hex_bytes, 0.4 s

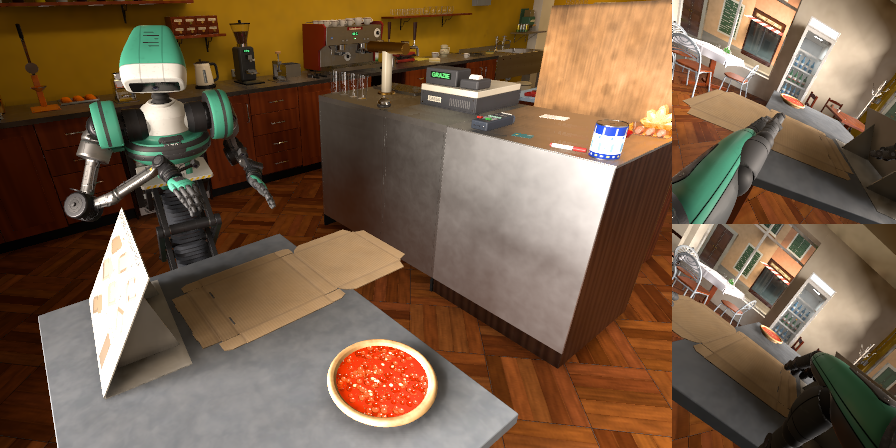R -483 594 1288, 33 87 -37, 57 -49 -66, 96, tips 15 -12 123, 21 106 124, 4 106 125, -12 107 122, -28 104 102. L -347 626 1424, -42 42 -80, -86 10 50, 30, tips 56 -104 74, 26 -144 97, 5 -153 102, -18 -145 97, -39 -121 88. Base. Camera 1532, -1 46 89, 100 3 0

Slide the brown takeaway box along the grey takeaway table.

7F472995F8008008000008008008008008008008008008008008008008008008005CD82F9187D57BF7B9B10803805801800800800800800800800800800800800800800800800
